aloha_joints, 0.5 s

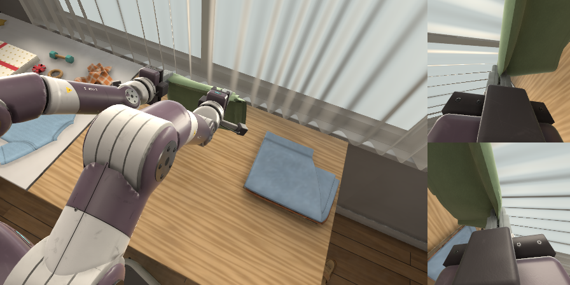R joints -16 67 -9 86 1 -31 -91, 730 4 304, 89 25 -38, 37 10 92, 8. L joints -7 18 88 24 -126 26 48, 677 194 303, 89 24 -39, -38 -10 -92, 8. Torso joints 825. Base. Camera 275 -268 847, 46 30 -83, 61 -79 5
[-0.124, 0.318, 1.543, 0.418, -2.201, 0.453, 0.840, 0.08, -0.281, 1.167, -0.162, 1.498, 0.014, -0.544, -1.580, 0.09, 0.825, 0.000, 0.000, 0.000]

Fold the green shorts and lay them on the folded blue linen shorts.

[-0.121, 0.315, 1.550, 0.412, -2.208, 0.454, 0.847, 0.05, -0.284, 1.167, -0.162, 1.499, 0.020, -0.548, -1.586, 0.05, 0.826, 0.039, -0.135, 0.081]
